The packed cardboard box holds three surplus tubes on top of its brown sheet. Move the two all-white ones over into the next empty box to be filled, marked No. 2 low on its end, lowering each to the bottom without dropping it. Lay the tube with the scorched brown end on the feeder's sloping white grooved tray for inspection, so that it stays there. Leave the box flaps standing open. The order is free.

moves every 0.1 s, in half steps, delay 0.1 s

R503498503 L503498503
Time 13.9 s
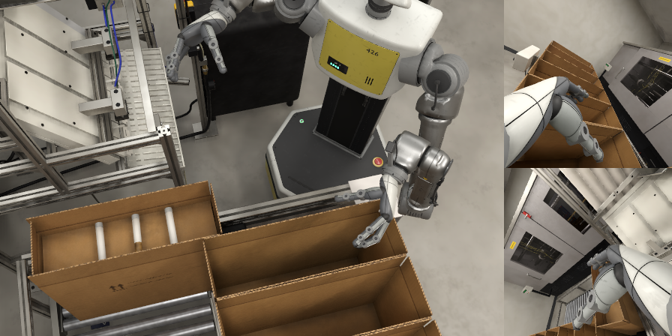C566 R477752421505520402403523500103t509490633i525612635m507613635r489613631e448772525 L568802346411535471470502595104t509510633i525388635m506387635r489387631e635867383

R504492498500498497500t501503501i500497501m500496500r500496500 L512502504502502504500t501496501i500504501m500504500r500504500e522504502
R505484491499492489500t501507501i500493501m500493500r500493500 L526508506504506511500t501493501i500507501m500507500r500507500e546514514
R507476485500486482500t502510500i500490500m500490500r500490500 L546516509509512518500t501491500i500509500m500510500r500510500e562526532
R509468482499482476500t502510500i500490499m500490500r500490500 L563520515514516524500t502490500i500509500m500510500r500510500e564538552
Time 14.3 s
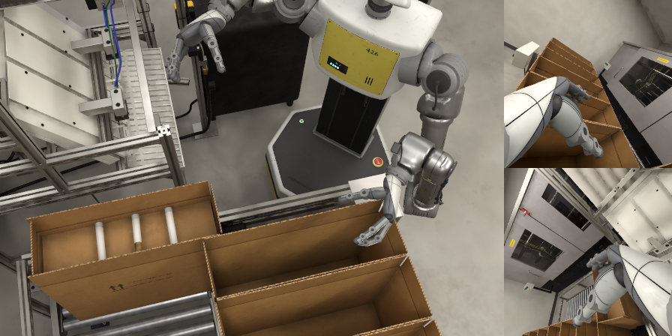C566 R478750419511519402405531495090t510498634i525604636m506605635r489606631e447774523 L573803348408530476474497596091t510502634i525396636m506395635r489394631e643870386

R511464480499480473500t501509500i500491499m500490500r500490500 L575520522517518527500t502491500i500510500m500510500r500510500e560544566
R509464479498478470500t501509500i500491500m500490500r500490500 L583518528519518528500t502490500i500510500m500510500r500510500e550542574
R508464481498476470500t502510500i500491500m500489500r500490500 L588516535521516528500t502490500i500510500m500511500r500511500e548536575
R507464482497478469500t502510500i500490500m500489500r500489500 L589514539524516527500t502490500i500510500m500511500r500511500e546530571
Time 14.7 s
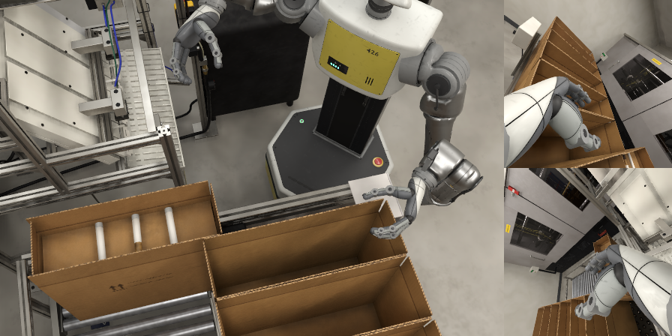C566 R480742415530514406415550481066t512510634i525592635m506592635r489592631e446777517 L589807354401514490488480597065t512490634i525409636m506408635r489408631e655878400

R508464484497478469500t502510500i500490500m500489500r500489500 L591512543525516526500t502490500i500510500m500511500r500511500e542524562
R511464483497478469500t501509500i500495500m500495500r500495500 L593508547527514524500t501492500i500504500m500505500r500505500e543518555
R510464485497478469500t500502500i500495500m500495500r500496500 L589504552529514521500t500498500i500504500m500504500r500504500e545510547
R510466485497478469500t500502500 L585500554532514521500t500498500i500503500e547502541
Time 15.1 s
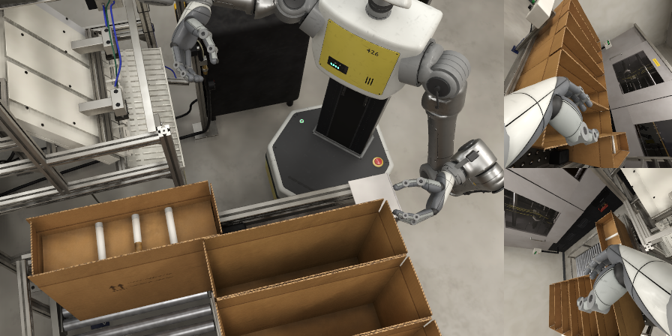C566 R482734411547504412433567468046t514520634i525583635m506582635r489583631e445780508 L608808364400498501502460592046t514480634i525417636m506418635r489418631e664882412

R511466486497480469500t500502500i500498500m500499500r500498500 L580496557532512518500t500498500i500504500r500502500e549498535
R511466486495480468500t500508499i500496500m500498500 L576494559533512516500t500492499i500506499m500503499e574490545
R511466486495480468500t500501500i500499500m500499500 L570488560534512515500t500501500i500501500m500501500e591482550
R511466486495480468500t500499500m501500500 L564484557536510513500t500501500
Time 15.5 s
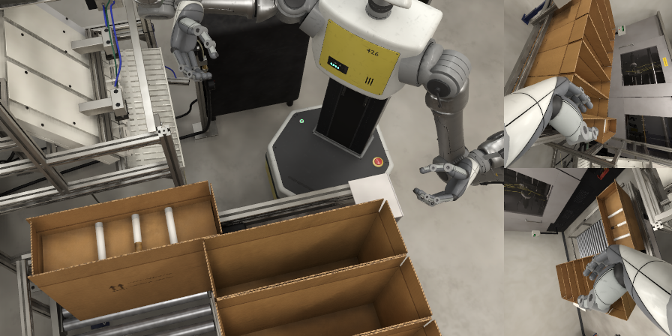C566 R484727408559490420456579457038t514524634i525578635m506579635r489581631e444784498 L623806376401485506514440579038t514476634i525423635m506421635r489420631e680880422

R513466487496480466500m500501500 L558480555537510512500i500497500
R511468486496482466500 L550478553536510509500
R511466486495482468500 L542474550536508509500
R514464489495482468500 L537468546536508509500
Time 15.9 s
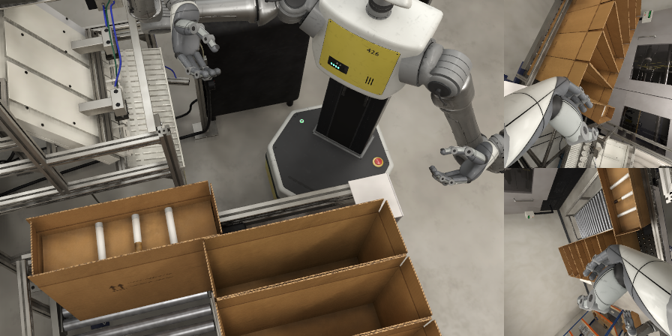C566 R487719405565473429483586451041t514522634i525579635m506580635r489581631e446787489 L634801387403476506523423559042t514478634i525420635m506421635r489420631e694874428

R516466490496482466500 L528464541538508507500
R514468489496482466500 L522462536538508507500
R513470487496482466500 L514460530536508506500
R513470487495484468500 L507460523535506505500
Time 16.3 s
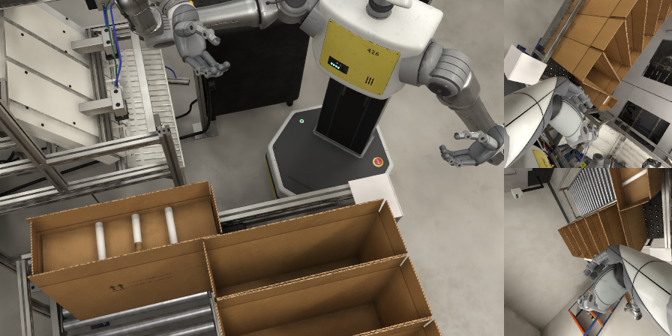C566 R490712403565455438510586449041t514522634i525579635m506580635r489581631e448790479 L639793394405470503529411535042t514478634i525420635m506421635r489420631e707865430

R513472490496486471500 L500464518532506505500
R513476493497488475500 L499468514527506504500
R511480496498490477500 L497472510522504505500
R508482496497490482500 L497476507520504504500
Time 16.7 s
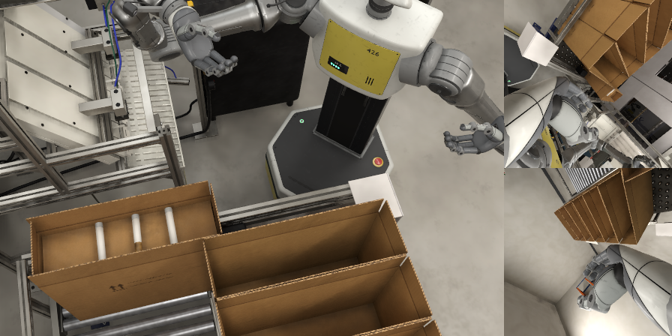C566 R492706401560442445531581450041t514522634i525579635m506580635r489581631e450793472 L639787397405468499532406515042t514478634i525420635m506421635r489420631e715856428

R504488498497494487500 L496482505513502503500
hold
hold
L501498506
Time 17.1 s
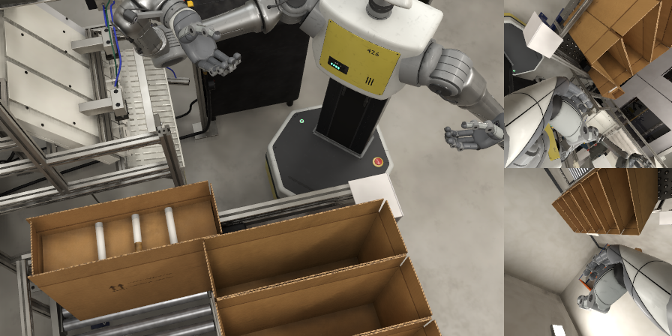C566 R493705400558439447537578450041t514522634i525579635m506580635r489581631e451794470 L638784397406467498533406509042t514478634i525420635m506421635r489420631e717854427

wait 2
R502498504
hold
R501498506
hold
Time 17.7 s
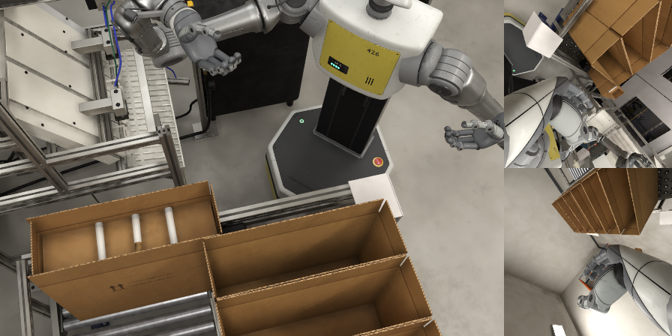C566 R493705400558439447537578450041t514522634i525579635m506580635r489581631e451794470 L638784397406466498533406509042t514478634i525420635m506421635r489420631e717854427

hold
R502494501499496492500 L488492496510502500500
R506492499500492482500 L474486487519502502500
R507490495499490473500 L459480477526502503500
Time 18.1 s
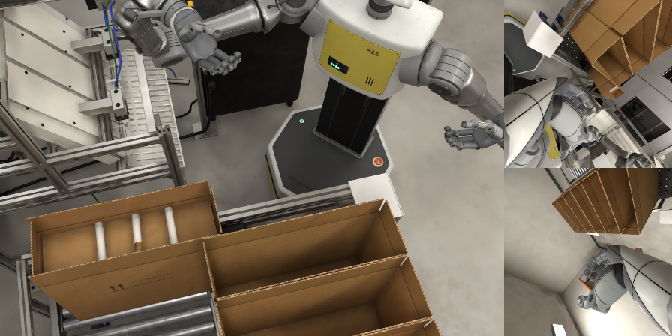C566 R493704400557436448541577450041t514522634i525579635m506580635r489581631e452795469 L636783396406466497533406505042t514478634i525420635m506421635r489420631e718851425

R508488493497490469500 L451476471533502504500
R509488495496488466500e523536459 L446474469536504503500
R509488495498488465500 L443476469537502505500
R508490496498488465500 L441480468539502506500
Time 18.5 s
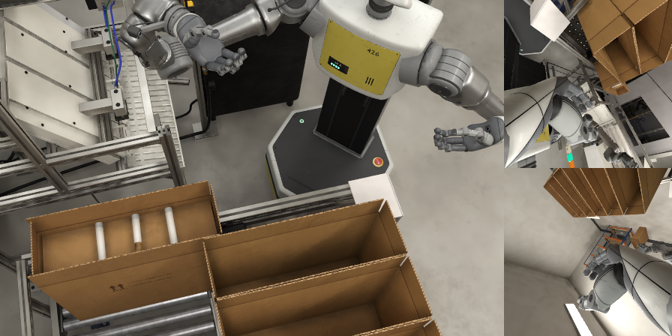C566 R494701399545424453561564454041t514522634i525579635m506580635r489581631e456803462 L626779389407465491536408482042t514478634i525420635m506421635r489420631e722839415

R507492498496488463500 L440482466539502506500
R506496499496488463500 L438486465539500506500
R503498500496488463500 L435490466539500506500
R500504500497488462500 L435496466538500507500
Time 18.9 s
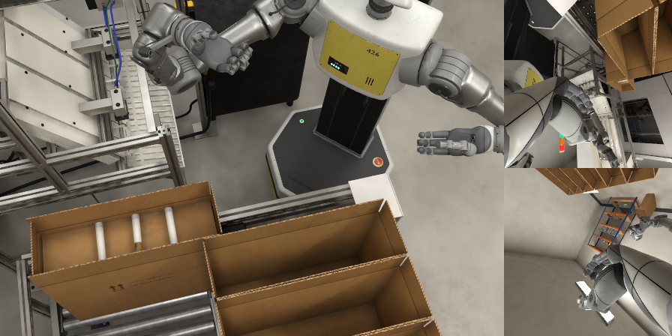C566 R495699397527414457579545459041t514522634i525579635m506580635r489581631e461811456 L613775381408466483539419456042t514478634i525420635m506421635r489420631e722829405

R499506502499490463500 L435500466538500507500
R493512502499490463500 L435504466538498507500
R491518505498490465500 L432506466538498507500
R487524503499492463500 L431512467538496507500
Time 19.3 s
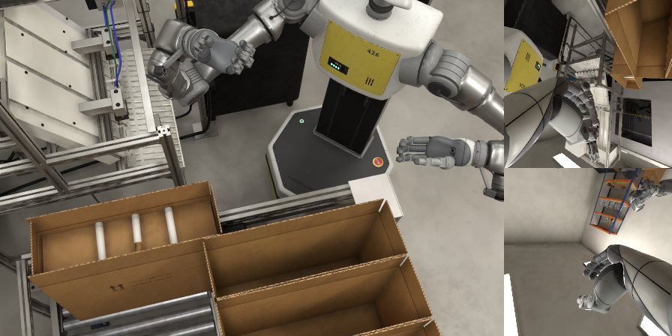C566 R493701397506409459591521465041t514522634i525579635m506580635r489581631e466822453 L599776373410467473543436436042t514478634i525420635m506421635r489420631e718823395

R485526503499492463500 L430514469538496507500
R482530503499492463500 L429518470538496507500
R479534504500494462500 L427520472538496507500
R476536501500494462500 L426524474538494507500
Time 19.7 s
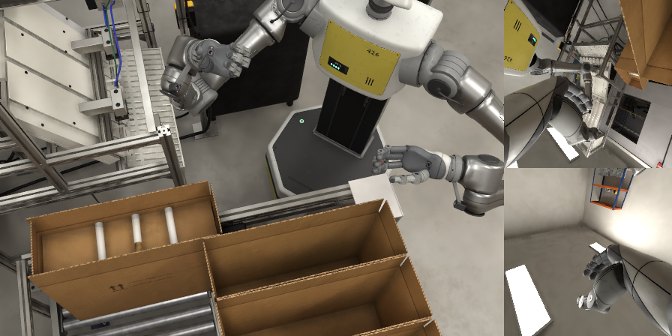C566 R489707396483411458595495470041t514522634i525579635m506580635r489581631e471833454 L584779365412471462547459422042t514478634i525420635m506421635r489420631e710821384

R473538501502494463500 L425526475538492507500
R472540500502496463500 L424528479537492505500
R467542499502496463500 L423528481537492505500
R465544495502496463500 L421530483537492505500
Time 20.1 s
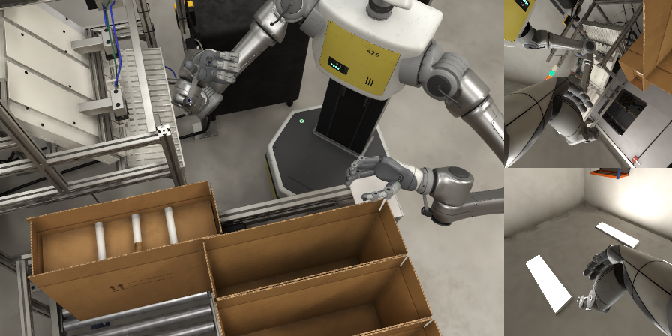C566 R482716396460419456591469474041t514522634i525579635m506580635r489581631e473842459 L568785358416479451553483417042t514478634i525420635m506421635r489420631e700821374

R464544491505496463500 L420532484537490505500
R460544488505496463500 L420532487537490502500
R459542490505498463500 L419530491537490499500
R462542487505500465500 L421532493537490499500
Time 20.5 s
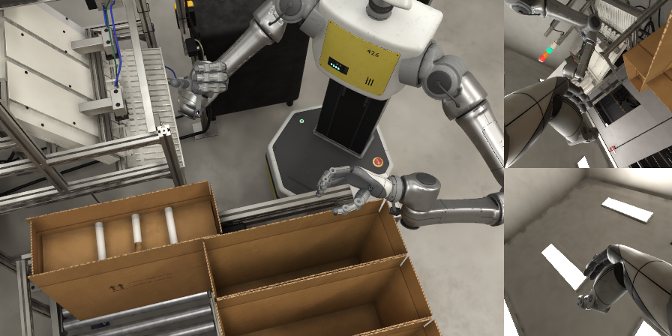C566 R473727393441434452581446475042t514522634i525579635m506580635r489581631e468844469 L551793354420491441559507420042t514478634i525420635m506421635r489420631e687818364

R464538487505500468500e487498526 L421532493537488499500
R470534486504500473500e494500513 L421530495537488496500
R476526488505500475500e498500506 L422528498538488495500
R481520492505500481500 L420528500536488493500
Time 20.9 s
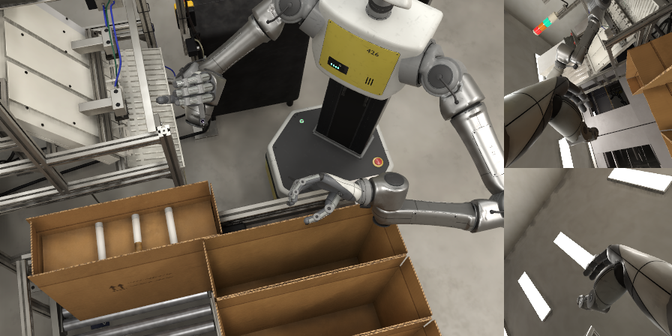C566 R465735389429451450567431473042t514522634i525579635m506580635r489581631e466843473 L535801351426509434566527430042t514478634i525420635m506421635r489420631e672809355

R485514493504502485500 L421526503536488491500
R491508498502502491500 L421524505534486489500
L422522507536486488500
L421520508536488488500
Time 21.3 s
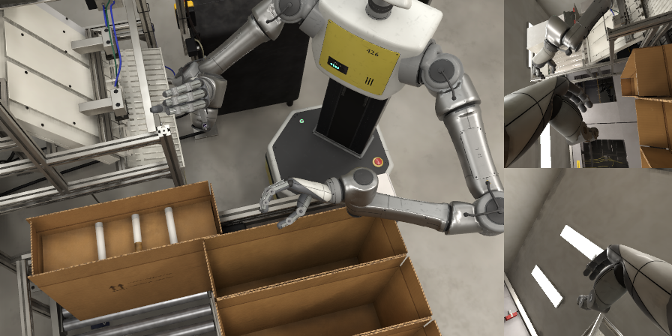C566 R462739387424459450560425471042t514522634i525579635m506580635r489581631e466843473 L518807350434531432574539445042t514478634i525420635m506421635r489420631e652802350

L421518508536488488500
L420518510534488486500
L420516510534488486500
L419516511534488486500
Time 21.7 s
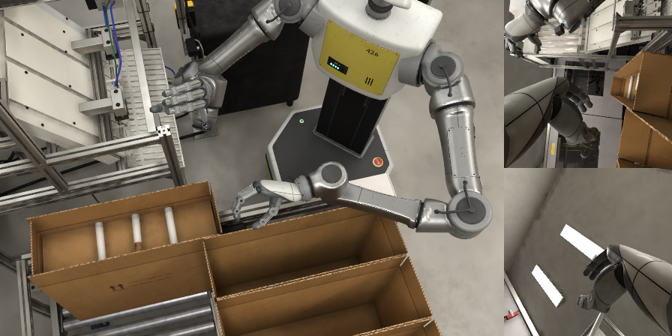C566 R462739388424459450560425471042t514522634i525579635m506580635r489581631e466843473 L502813351443554438582544463042t514478634i525420635m506421635r489420631e633796348

L419516511533488485500
L420516513534488484500
L420516513535488485500
L420518513534488486500e405470528
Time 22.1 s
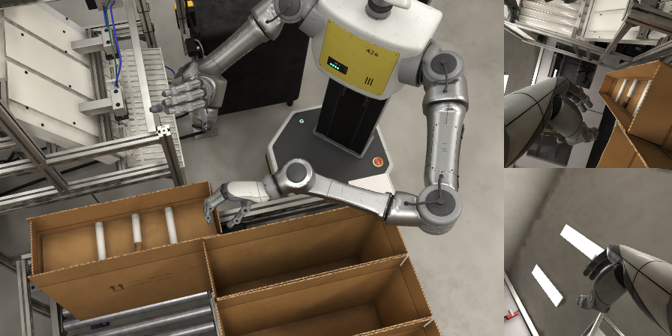C566 R462739388424459450560425471042t514522634i525579635m506580635r489581631e466843473 L485818353456574449589541482042t514478634i525420635m506421635r489420631e613789352

L420520513534488489500e410474532
L422522511534488489500e407482538
L423522509534490489500
L429520512532490490500
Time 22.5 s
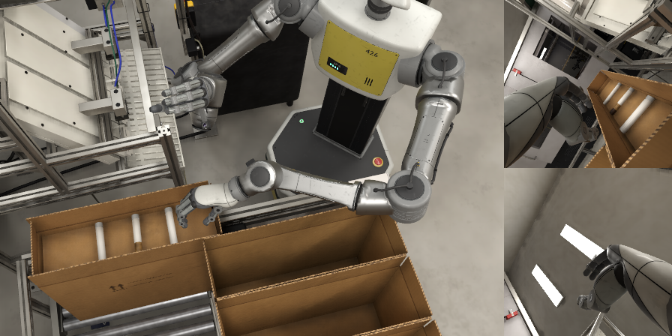C566 R462739388424459450560425471042t514522634i525579635m506580635r489581631e465843473 L469824355468588466594534500042t514478634i525420635m506421635r489420631e595784359

L436522512530490491500
L446520510526492493500
L456518510521492496500
L466514511517492498500
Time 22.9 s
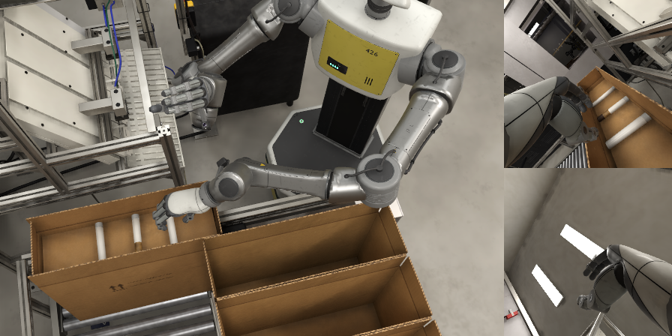C566 R461739388424459450560425471042t514522634i525579635m506580635r489581631e466843473 L456830357476596484596526512042t514478634i525420635m506421635r489420631e581783368

L474510510514494499500
L485504506
L497500503
hold
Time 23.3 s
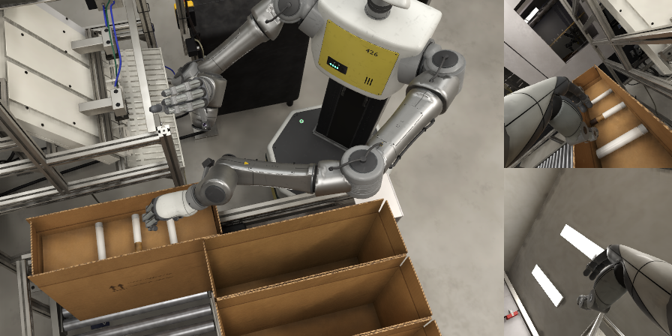C566 R461739388424459450560425471042t514522634i525579635m506580635r489581631e465843473 L451832358478597491596524518042t514478634i525420635m506421635r489420631e576785372

hold
hold
hold
R506498499 L505498504
